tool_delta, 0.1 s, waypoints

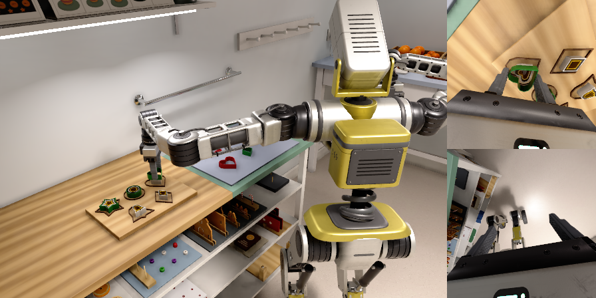R 594 521 1258, 0 100 0, 100 0 3, 110. L -264 663 1095, 0 100 0, -5 0 -100, 52. Base. Camera 722, -1 47 88, 100 3 0

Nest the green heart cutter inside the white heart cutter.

R500500500 L500500512499500499494 B499500500
